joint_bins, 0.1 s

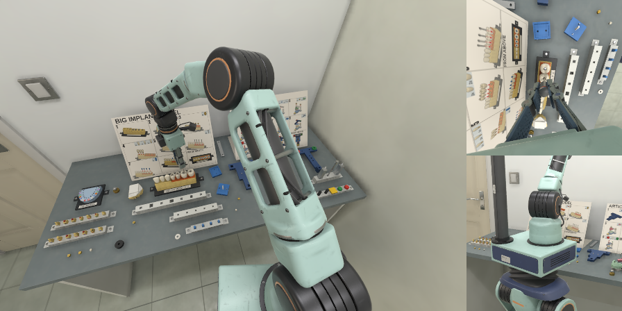R joints -21 48 24 80 -21 56 -75, 502 343 148, 0 0 -100, -83 -56 0, 17. Torso joints 407. Base. Camera -1 133 741, 67 -2 -74, -3 -100 0

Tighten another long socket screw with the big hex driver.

129 128 130 128 126 129 118 1 128 128 128 128
